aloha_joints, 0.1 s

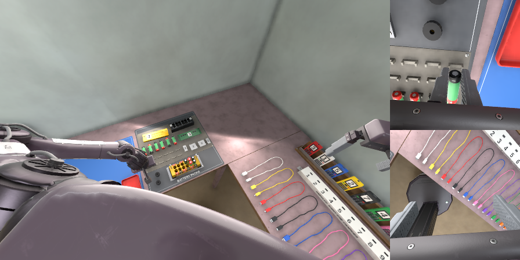R joints -19 130 25 116 -73 33 137, 418 -324 1256, 0 0 -100, 0 -100 0, 110. L joints 21 74 -76 107 -31 -41 -34, 305 374 849, 19 18 -97, -69 72 0, 17. Torso joints 908. Base. Head 20 54. Camera 123 26 1609, 54 20 -81, 34 -94 0
[0.374, 1.299, -1.329, 1.873, -0.534, -0.719, -0.597, 0.15, -0.333, 2.260, 0.441, 2.026, -1.265, 0.578, 2.388, 1.00, 0.908, 0.000, 0.000, 0.000, 0.351, 0.950]

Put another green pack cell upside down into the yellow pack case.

[0.398, 1.415, -1.268, 2.020, -0.640, -0.678, -0.452, 0.09, -0.331, 2.259, 0.440, 2.027, -1.266, 0.577, 2.388, 1.00, 0.908, 0.000, 0.000, 0.000, 0.351, 0.949]
